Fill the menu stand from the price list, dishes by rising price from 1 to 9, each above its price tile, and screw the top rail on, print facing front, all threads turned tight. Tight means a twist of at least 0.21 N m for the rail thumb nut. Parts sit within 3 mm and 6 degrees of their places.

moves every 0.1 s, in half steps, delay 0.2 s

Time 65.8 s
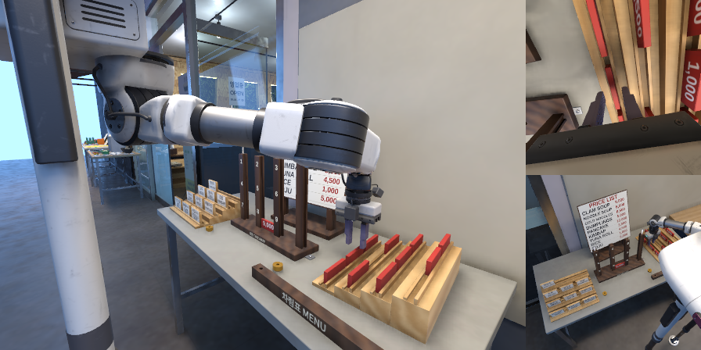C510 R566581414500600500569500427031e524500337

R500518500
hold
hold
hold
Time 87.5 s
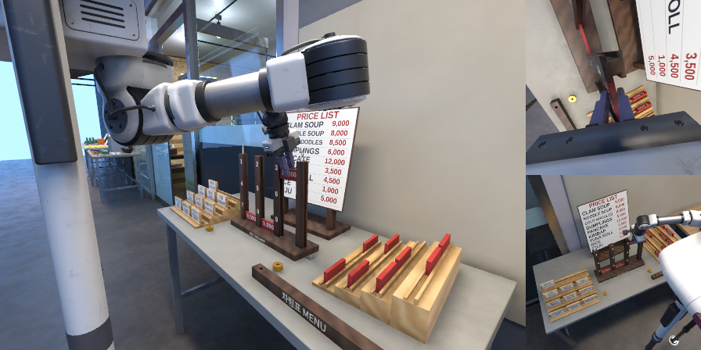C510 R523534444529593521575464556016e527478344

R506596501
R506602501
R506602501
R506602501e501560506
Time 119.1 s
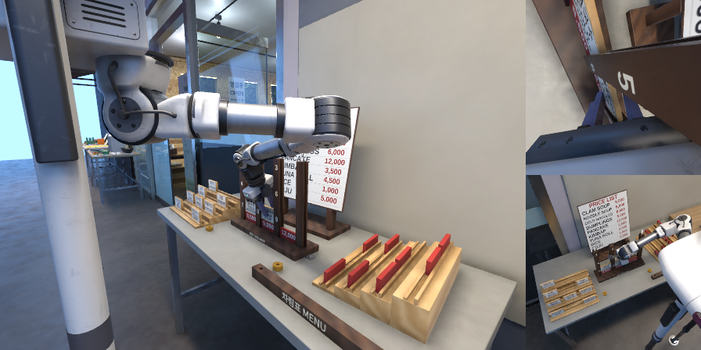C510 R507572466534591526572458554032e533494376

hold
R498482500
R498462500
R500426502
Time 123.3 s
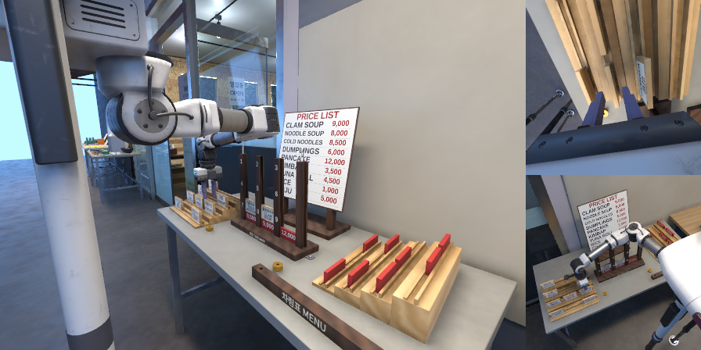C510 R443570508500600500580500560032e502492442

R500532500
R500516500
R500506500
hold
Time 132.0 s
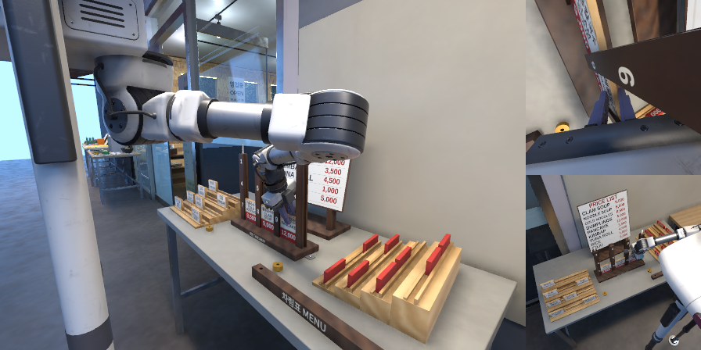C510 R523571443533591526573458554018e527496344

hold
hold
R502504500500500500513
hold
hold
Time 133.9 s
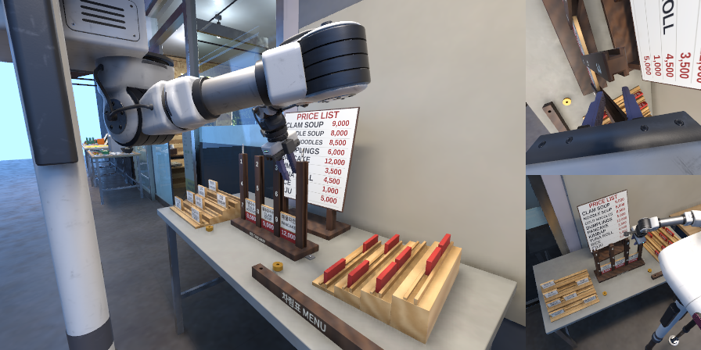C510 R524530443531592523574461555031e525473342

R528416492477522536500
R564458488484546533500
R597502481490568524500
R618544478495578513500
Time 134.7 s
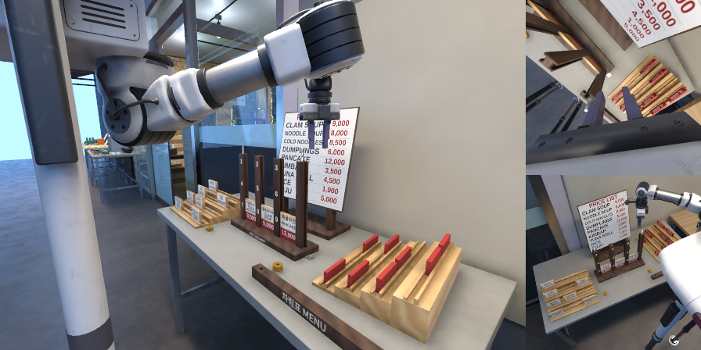C510 R547514439499600500600501508031e527465352

R605600481500570498500
R594610483500562498500
R581618486501554496500
R566630489501542496500
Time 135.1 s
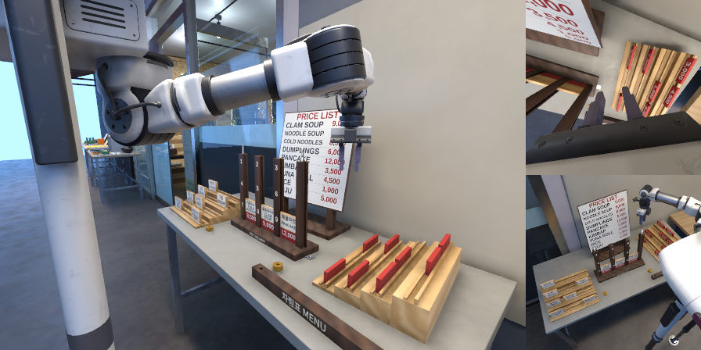C510 R569532435499600500590501457031e529473355

R551636491500532498500
R534636494499522498500
R521626497499514498500
R509596498
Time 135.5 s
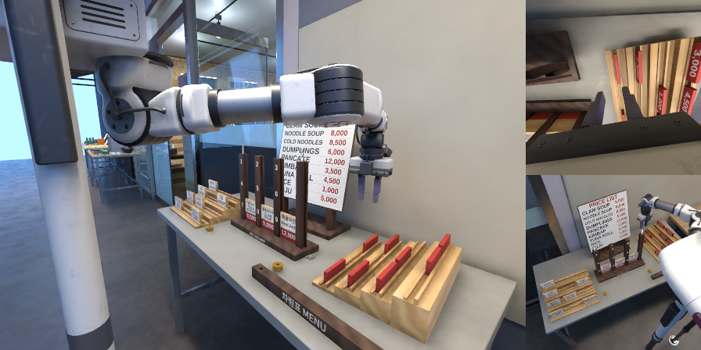C510 R582557433499600500573501432031e532486359

R502562499
R500530500
R500512500
hold
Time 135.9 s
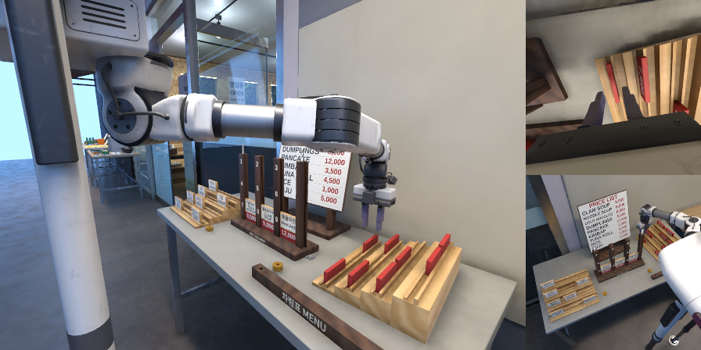C510 R585576433499600500569500427031e532496363

hold
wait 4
R500510500
R502522500
R502540499
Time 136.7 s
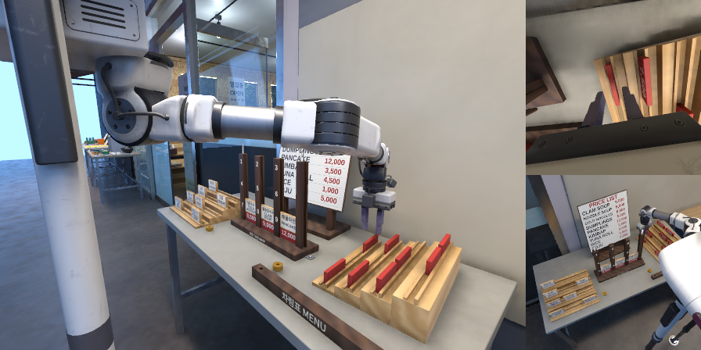C510 R585578433500600500569500427031e532496363

R500548500
R500546500
R500532500
R500516500
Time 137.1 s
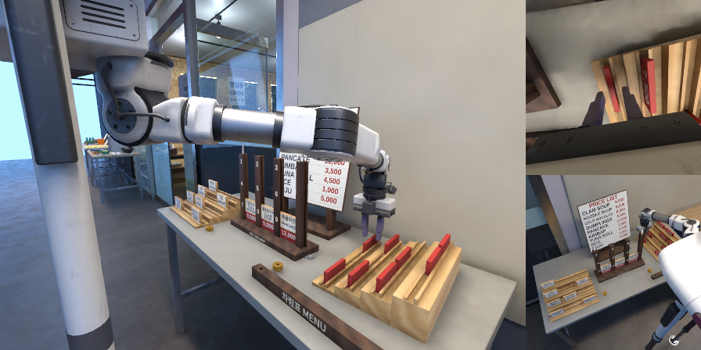C510 R585584432500600500569500427031e532500364

hold
R500500500
hold
hold
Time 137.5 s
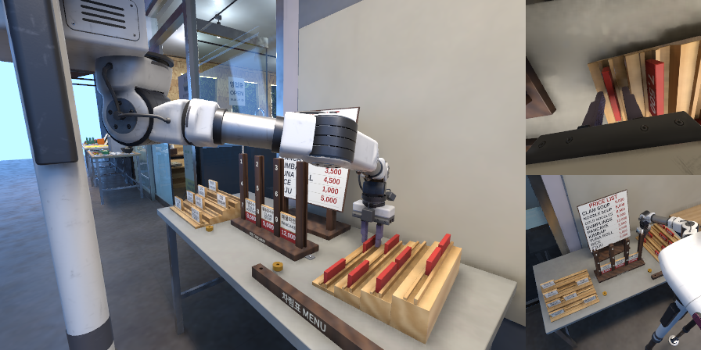C510 R585589432500600500569500427031e532502365

hold
R500500500500500500469
hold
hold
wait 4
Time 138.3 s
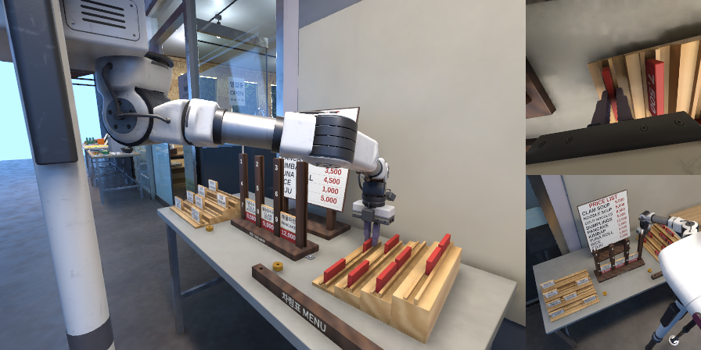C510 R585589432500600500569500427010e532502365

hold
R500484500
R500462500
R500424500
R498396500
R500372502
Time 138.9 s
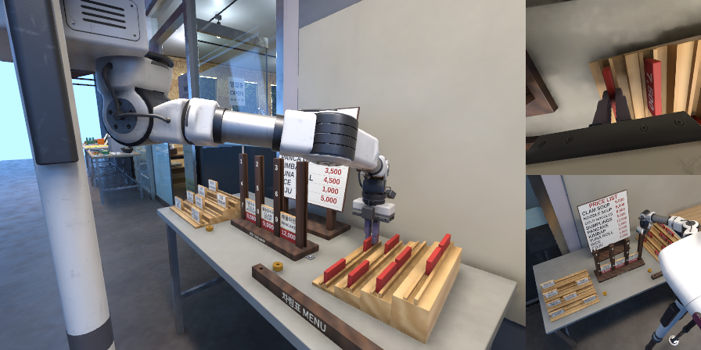C510 R585585432500600500569500427009e532501364

R500364500e499434487
R498360501e496438489
R494360501500498500500e496436493
R487362503500496500500e493430496
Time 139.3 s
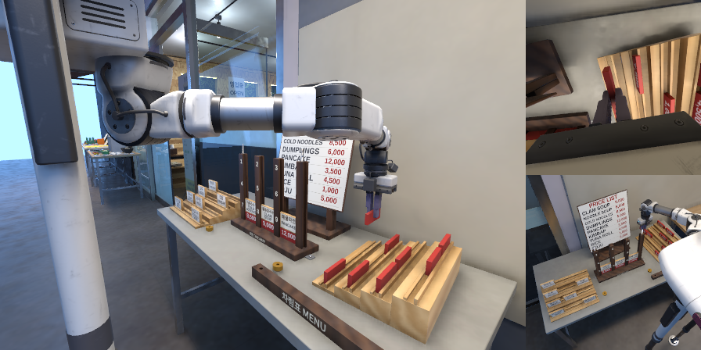C510 R585565432500600500569500427009e532488361

R476364507500492500500
R456372514500484502500
R434384520500478502500
R410404524500470502500
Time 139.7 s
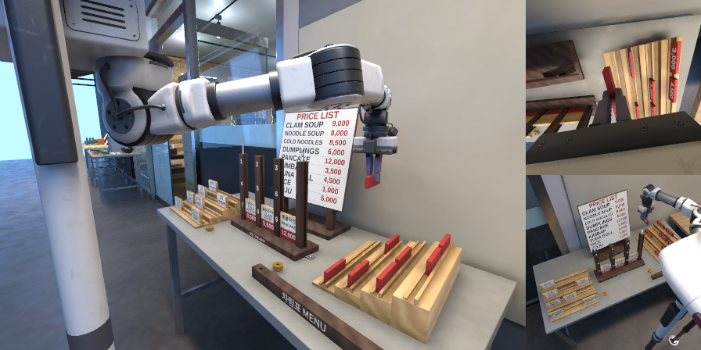C510 R583534433501600500571500429009e530475359

R390426530500464500500
R377452535500458502500
R370470540500454502500
R369482543500452502500
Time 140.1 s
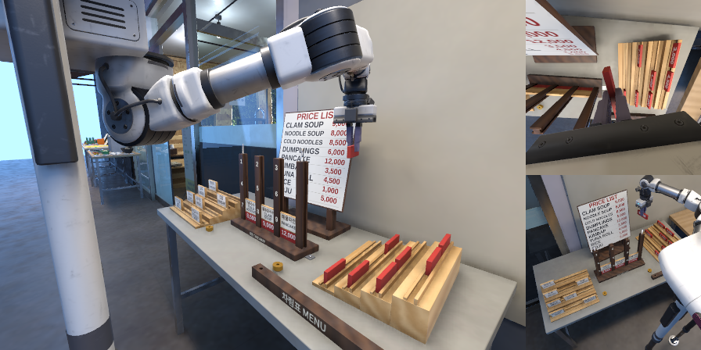C510 R566513437501600500583499444009e527463356

R369486550500450502500
R371486560500448502500
R375484570500446502500
R381482577500446500500
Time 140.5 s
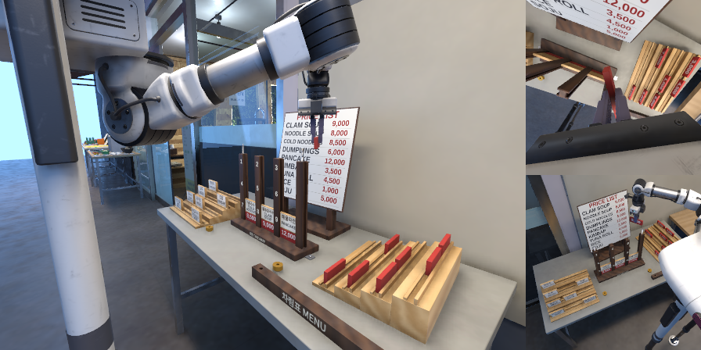C510 R544508444501600500595499470009e526460357

R386482582500446500500
R391482588500444502500
R398480593500442502500
R403480601502442500500
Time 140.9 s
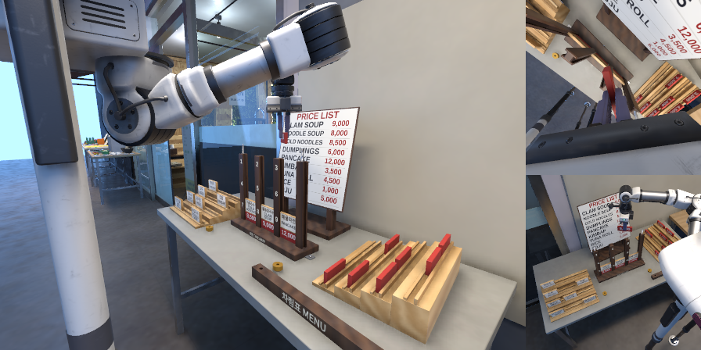C510 R516504460501600500599499511009e527457372

R409488598502446500500
R431528576500458500500
R458566550500472500500
R482574525502486500500
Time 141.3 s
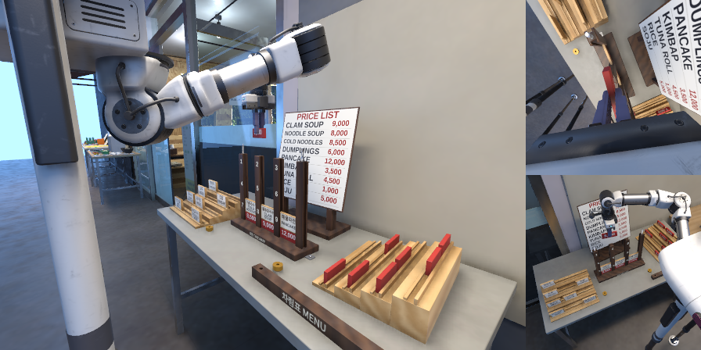C510 R496501479500600500587500549009e524456395

R494554509
R500528500
R500510498
hold
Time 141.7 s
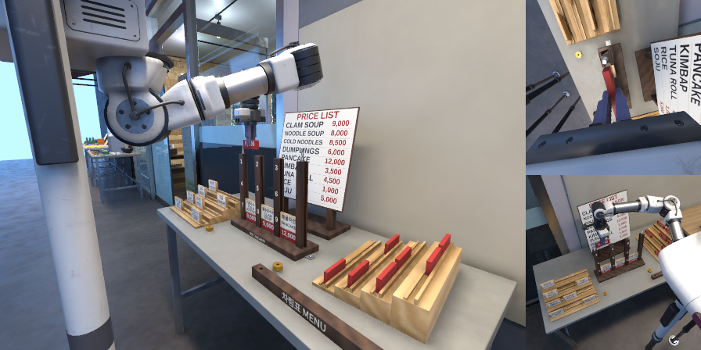C510 R490513486500600500580500560009e524462403

hold
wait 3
R500504502505500503500
R497510503510500509500
R497516503510500509500
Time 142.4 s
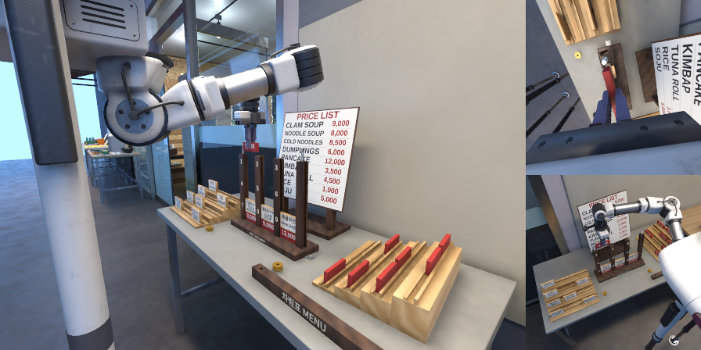C510 R490514486500600500580500560009e524463402

R500518500507500506500
R503518497
R505518495498500500500
R502526499493500494500
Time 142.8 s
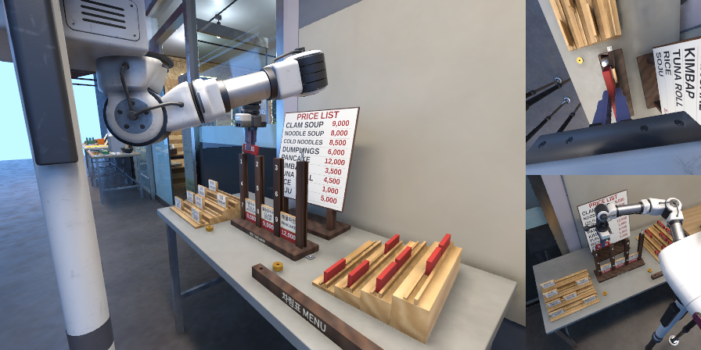C510 R490517486495600506580500560009e526466399

R500536502488500489500
R500542502490500491500
R500538502495500497500
R500524500
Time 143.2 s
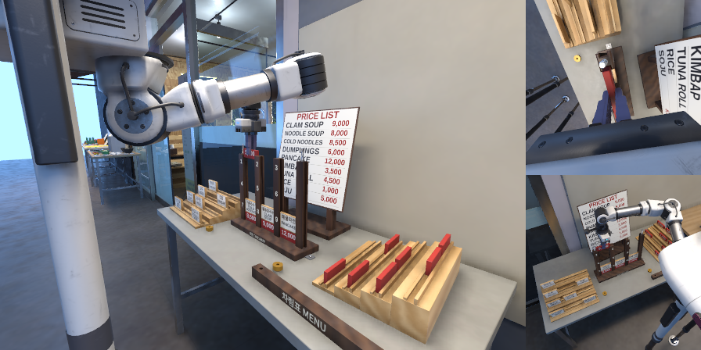C510 R490521486497600504580500560009e526467401

hold
hold
hold
R500502500503500495509
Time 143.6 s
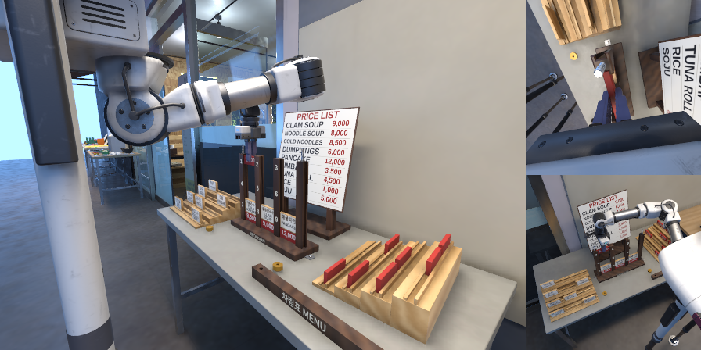C510 R490527486500600500580500560009e526469403

R502508500506500491500
R502512500512500484500
R503516503515500479500e502496490
R505524503518500473500
R505522503518500473509
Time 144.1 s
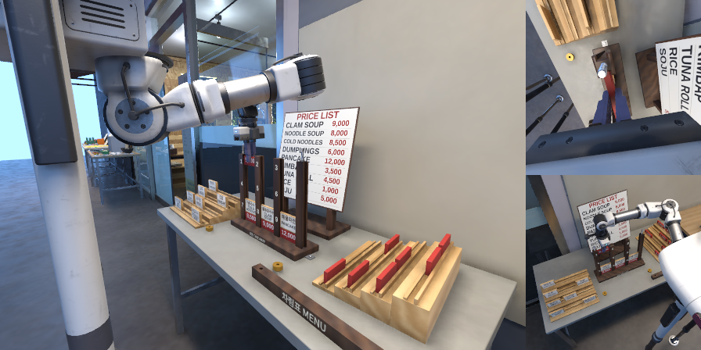C510 R490528486505600504580494560009e526467402

R506522501518500475509
R506522501518500475500
R506534501517502479509
R506550501514502483500
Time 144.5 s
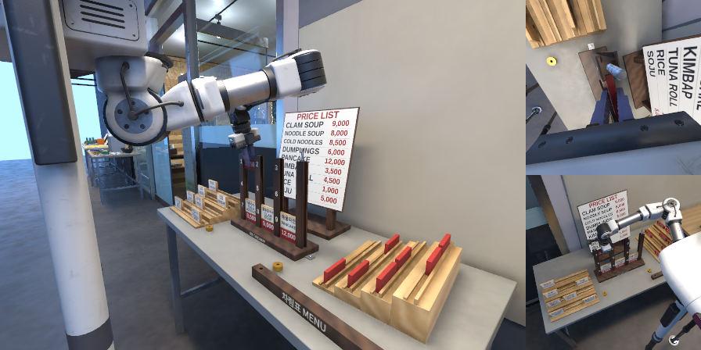C510 R490532486522596516577472558014e526465401

R505574503509500490509
R507590504503500495500
R506598501
R506596501
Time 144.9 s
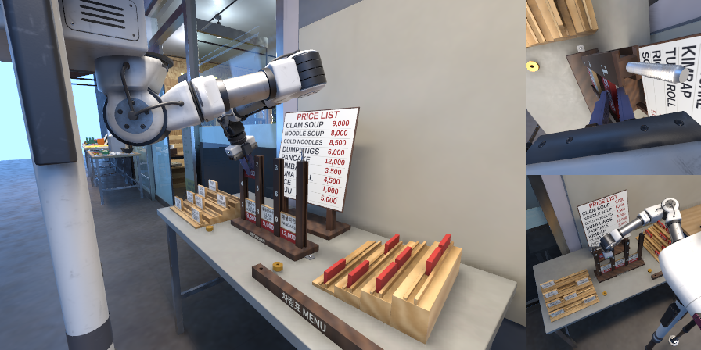C510 R491538486532591525573459555016e526467402

R506578501
R505556503
R505530503
hold
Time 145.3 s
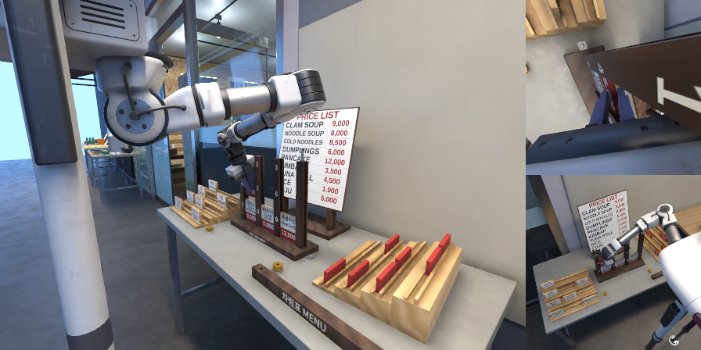C510 R491558486533591525573458555016e526476406

hold
hold
R505504503500500498515
hold
hold
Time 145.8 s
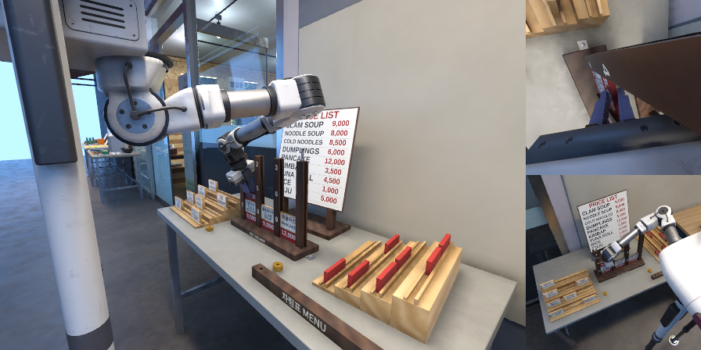C510 R491562486533591525573458555016e526478406

hold
hold
R500502500
hold
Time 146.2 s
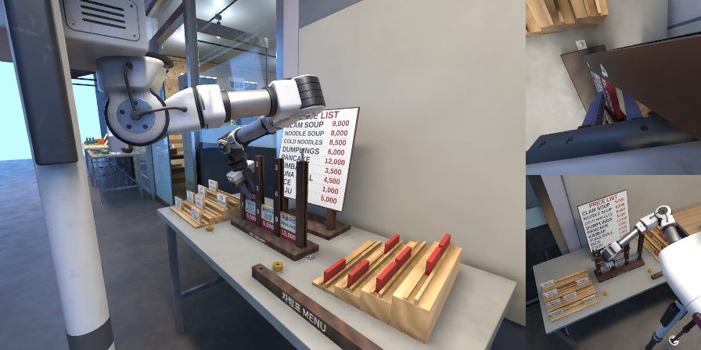C510 R491562487534591526572458554031e526478407

hold
hold
R500484500
R500462500
R500428500
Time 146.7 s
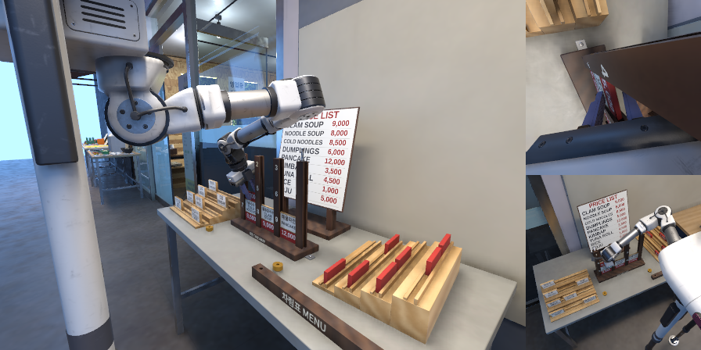C510 R491562487534591526572457554031e526479407

R500398500
R498376500500500502500
R498368500497500503500
R498376500489500514500
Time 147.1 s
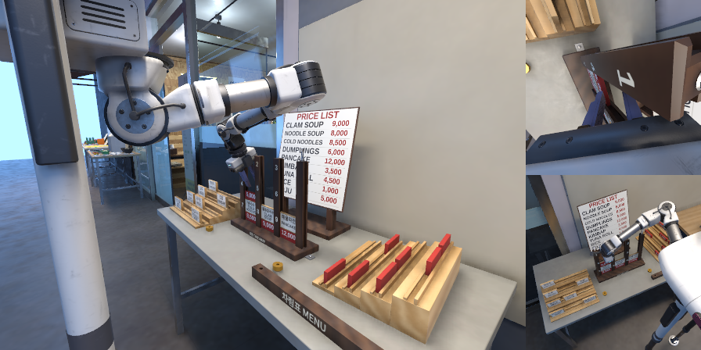C510 R491546487534590526572457554031e526471404

R498390500482502525500
R498406500476502531500
R497416493476502533500
R504432466478510534500
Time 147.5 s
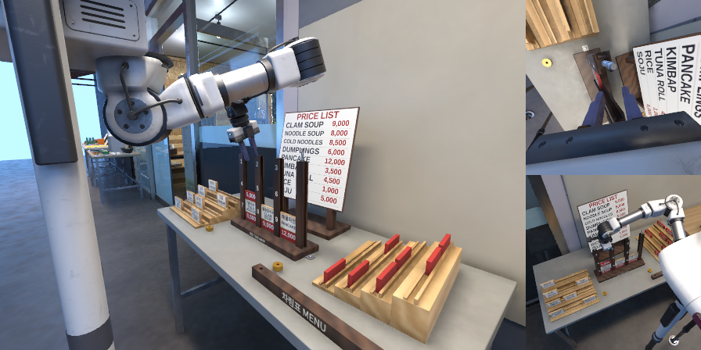C510 R491522486523596518577471557031e524460399

R515454434480522532500
R529490402487532522500
R535522383493540511500e522514386
R538540373498542501500e518520369
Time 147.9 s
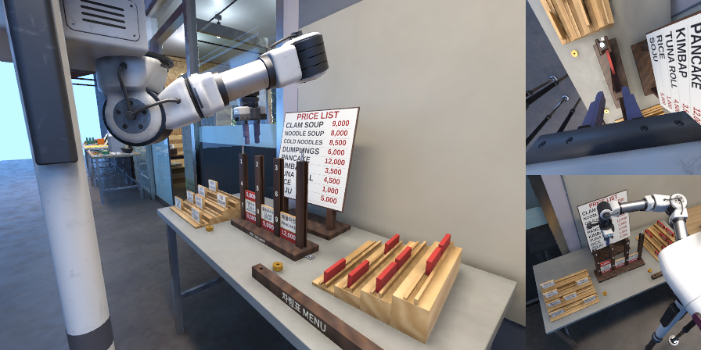C510 R493510478502600502586497552031e525459395

R540544372498544500500e507518362
R544546375498544500500
R549546376498544500500
R556544382500544500500
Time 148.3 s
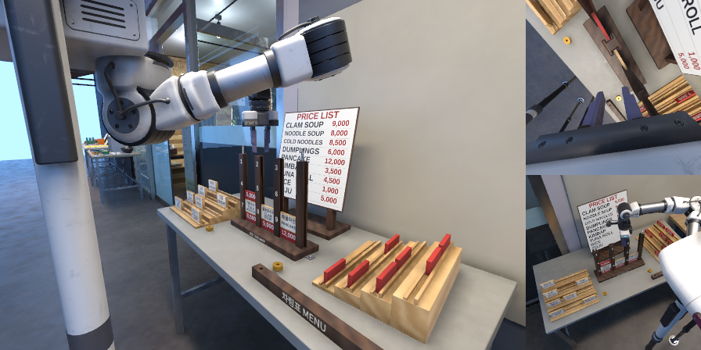C510 R501517453500600500597500525031e529462371

R562544383500544500500
R567544388500544502500
R573546390498544500500
R580544395498546500500
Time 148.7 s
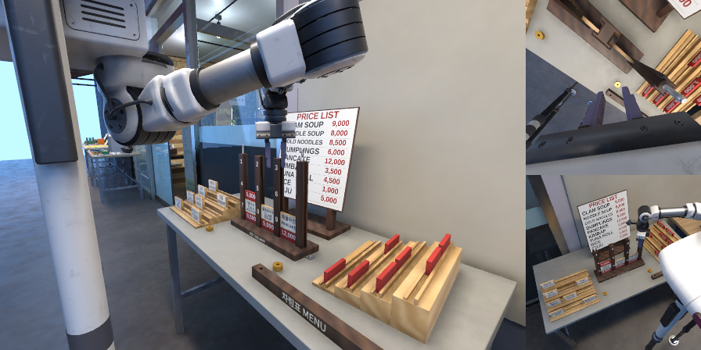C510 R512526429500600501600500494031e524466343

R585544399498546500500
R592544404500544500500
R595544409500542500500
R594550413500542498500
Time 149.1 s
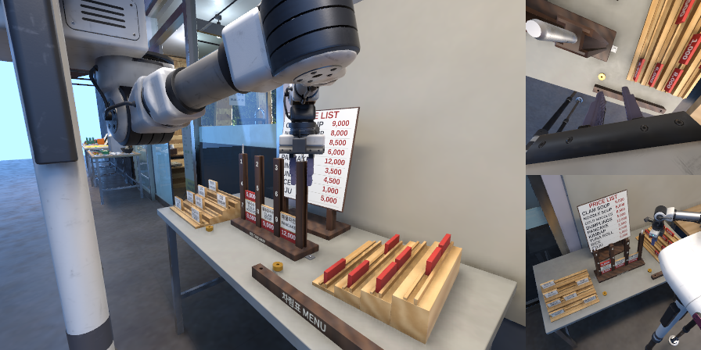C510 R529535409500600500593500463031e514471322

R591560418499542498500e478536470
R582580429499536498500
R569596442500530500500
R549608458500520500500
